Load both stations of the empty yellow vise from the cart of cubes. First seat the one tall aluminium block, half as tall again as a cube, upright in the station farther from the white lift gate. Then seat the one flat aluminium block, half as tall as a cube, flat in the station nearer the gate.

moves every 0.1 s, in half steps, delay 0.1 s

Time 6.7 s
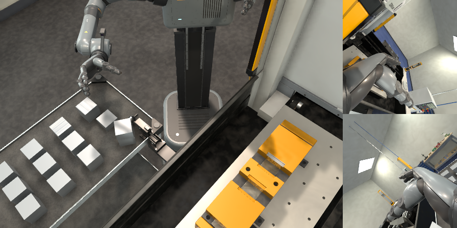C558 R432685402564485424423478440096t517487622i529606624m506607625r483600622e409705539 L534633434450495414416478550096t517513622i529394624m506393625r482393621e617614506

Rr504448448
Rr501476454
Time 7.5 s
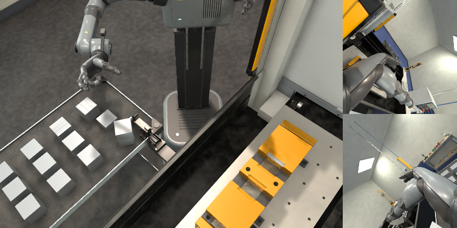C558 R433686401564486424424478439096t517487622i529606624m506607625r487540567e409707537 L534633434450495414416478550096t517513622i529394624m506393625r482393621e617614506

R534536446515494508500t500501500
R542544435517492510500t500505501i500496501m500495500
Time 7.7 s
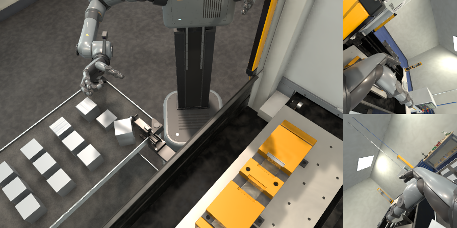C558 R436690396566491425425479437096t517487622i529606623m506607625r487540567e408711531 L534633434450495414416478550096t517513622i529394624m506393625r482393621e617614506

R549550428520492513500t500506502
R551554424524490516500t500507502i500496501m500495500
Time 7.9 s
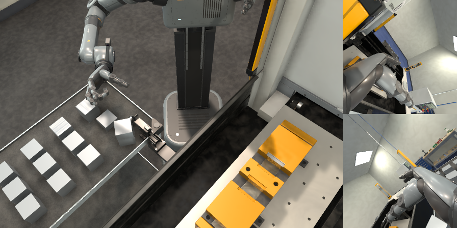C558 R441695389568498427428480433096t517489622i529603624m506604625r487540567e407714523 L534633434450495414416478550096t517513622i529394624m506393625r482393621e617614506

R551556422524488518500t500502501m500499500
R549558422524484518500t500508502i500495502m500496501r500500499
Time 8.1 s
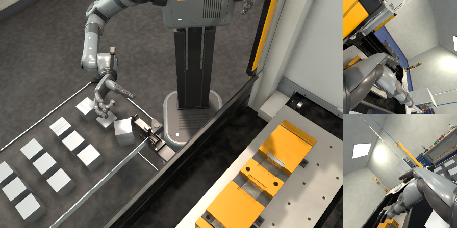C558 R447701381571509430432482429091t517494624i529602625m506602625r487540567e404715513 L534633434450495414416478550096t517513622i529394624m506393625r482393621e617614506

R547558424525482520500t500500499i500497500m500497500r500501500
R540556433525478522500t500507501i500496501m500496500r500500499
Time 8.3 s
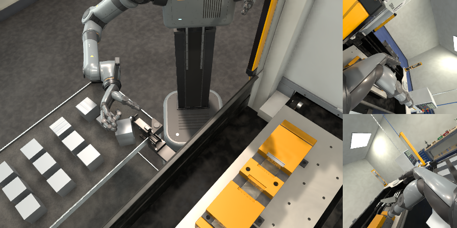C558 R453708373574519436438484423087t517496625i528599626m506600625r487540566e400711501 L534633434450495414416478550096t517513622i529394624m506393625r482393621e617614506

R534554442525476522500t500515502i500494501m500493500r500500497
R520542460520480517500t500497499i500501499m500501500r500500501
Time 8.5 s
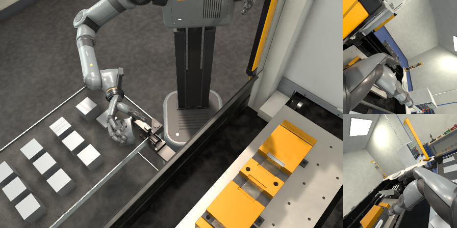C558 R458714366578530445446486417082t517499625i528597626m506598625r487540566e394700489 L534633434450495414416478550096t517513622i529394624m506393625r482393621e617614506

R505526479512488512500r500500501
R503516490509490509500
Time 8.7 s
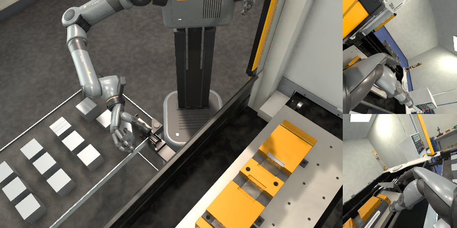C558 R460718362579538452453489413077t517502625i528596626m506597625r487540566e392690482 L534633434450495413416478550096t517513622i529394624m506393625r482393621e617614506

R503512494507490509500
R501512492505490507500i500501500
